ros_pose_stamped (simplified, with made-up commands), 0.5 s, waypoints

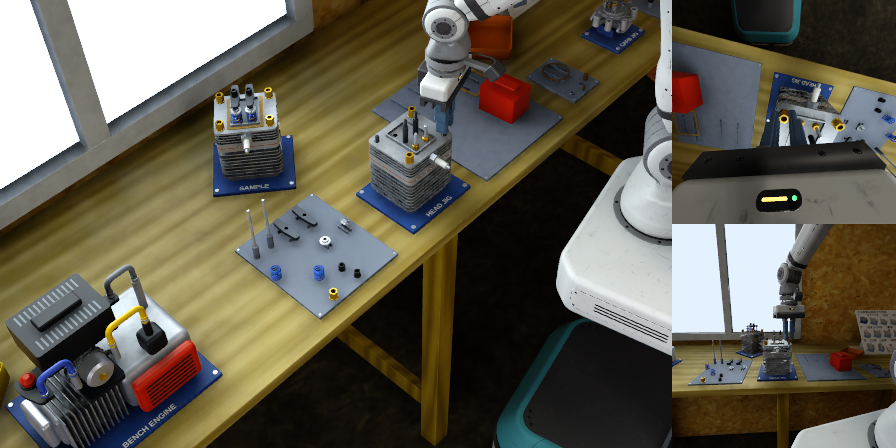R 426 125 156, 0 0 -100, -11 99 0, 12. Base. Camera -150 1203 1247, 41 -53 -74, -83 -56 -6
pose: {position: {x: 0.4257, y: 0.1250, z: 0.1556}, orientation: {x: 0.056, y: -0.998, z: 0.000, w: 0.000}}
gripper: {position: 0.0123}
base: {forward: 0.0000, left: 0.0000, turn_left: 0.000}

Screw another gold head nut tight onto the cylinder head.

pose: {position: {x: 0.4255, y: 0.1245, z: 0.1493}, orientation: {x: -0.269, y: -0.963, z: 0.000, w: 0.000}}
gripper: {position: 0.0070}
base: {forward: -0.0001, left: 0.0000, turn_left: 0.000}
